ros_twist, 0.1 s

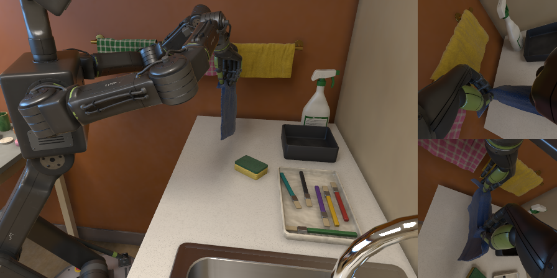R 554 -11 1171, -1 0 -100, 72 69 0, 0, tips 18 45 123, 21 60 127, 4 53 125, -12 48 122, -27 49 109. L 612 112 1171, 1 0 -100, -97 -24 -1, 0, tips 16 -44 122, 19 -60 125, 4 -57 124, -13 -54 122, -28 -56 109. Base. Camera 214 -983 1483, 25 85 -46, 96 -28 0

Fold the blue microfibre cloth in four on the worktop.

right_twist: {linear: {x: -0.005, y: -0.001, z: -0.002}, angular: {x: 0.00, y: 0.00, z: 0.00}}
right_gripper: {position: 0.000}
right_thumb: {thumb_x: 0.000, thumb_y: 0.000, thumb_z: 0.000}
right_index: {index_x: 0.000, index_y: 0.000, index_z: 0.000}
right_middle: {middle_x: 0.000, middle_y: 0.000, middle_z: 0.000}
right_ring: {ring_x: 0.000, ring_y: 0.000, ring_z: 0.000}
right_little: {little_x: 0.000, little_y: 0.000, little_z: 0.000}
left_twist: {linear: {x: -0.013, y: -0.014, z: 0.008}, angular: {x: 0.00, y: 0.00, z: 0.00}}
left_gripper: {position: 0.000}
left_thumb: {thumb_x: 0.000, thumb_y: 0.000, thumb_z: 0.000}
left_index: {index_x: 0.000, index_y: 0.000, index_z: 0.000}
left_middle: {middle_x: 0.000, middle_y: 0.000, middle_z: 0.000}
left_ring: {ring_x: 0.000, ring_y: 0.000, ring_z: 0.000}
left_little: {little_x: 0.000, little_y: 0.000, little_z: 0.000}
cmd_vel: {linear: {x: 0.000, y: 0.000}, angular: {z: 0.00}}
